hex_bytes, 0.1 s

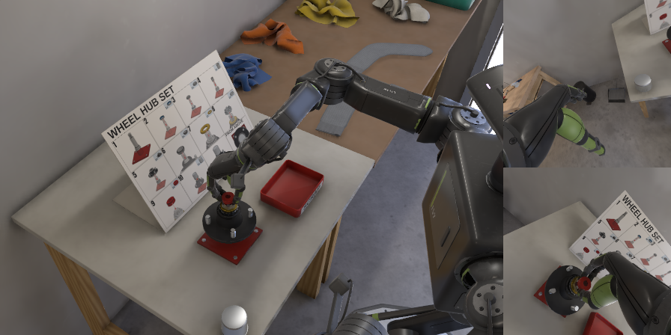R -51 832 705, 8 100 -2, -90 8 43, 21, tips 16 29 124, 24 64 125, 6 64 125, -10 43 56, -22 42 51. L 29 765 273, 0 100 0, 99 0 -15, 96, tips 15 12 123, 21 -106 124, 4 -106 125, -13 -107 122, -28 -104 102. Base. Camera 989, 0 72 69, 100 0 0

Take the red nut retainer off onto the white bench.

7FC8037FE7AA8077F5F018007DD80D80080E80080080D807800800800800800800800800800800800800000800800800800800800800800800800800800800800800800800800
